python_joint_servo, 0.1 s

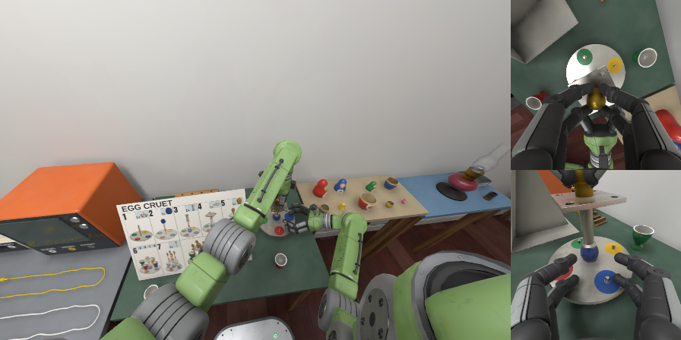R joints 37 -10 31 72 109 -120 42, 496 -227 843, 47 79 -39, 86 -51 0, 54, tips 18 -35 146, 18 35 146, -18 35 147, -18 -35 146. L joints -41 38 39 35 57 -145 -115, 513 -175 953, 0 0 -100, 84 -54 0, 6, tips 19 11 147, 18 -11 147, -18 -11 147, -18 11 147. Torso joints 678. Base. Camera 111 -12 1529, 72 -11 -69, -16 -99 0
right.servo_j([0.653, -0.167, 0.549, 1.259, 1.894, -2.103, 0.737])
right.gripper.move(0.054)
right.move_thumb(0.018, -0.035, 0.146)
right.move_index(0.018, 0.035, 0.146)
right.move_middle(-0.018, 0.035, 0.147)
right.move_ring(-0.018, -0.035, 0.146)
left.servo_j([-0.710, 0.656, 0.682, 0.602, 1.003, -2.522, -2.003])
left.gripper.move(0.006)
left.move_thumb(0.019, 0.011, 0.147)
left.move_index(0.018, -0.011, 0.147)
left.move_middle(-0.018, -0.011, 0.147)
left.move_ring(-0.018, 0.011, 0.147)
torso.move(0.678)
base.move(0.000, 0.000, 0.000)

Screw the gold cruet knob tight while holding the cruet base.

right.servo_j([0.650, -0.160, 0.533, 1.245, 1.871, -2.102, 0.712])
right.move_middle(-0.018, 0.038, 0.148)
right.move_ring(-0.018, -0.037, 0.147)
left.servo_j([-0.710, 0.668, 0.671, 0.597, 0.999, -2.517, -2.007])
left.gripper.move(0.000)
left.move_thumb(0.019, 0.006, 0.145)
left.move_index(0.018, -0.002, 0.145)
left.move_middle(-0.018, -0.005, 0.145)
left.move_ring(-0.018, 0.005, 0.145)
torso.move(0.677)
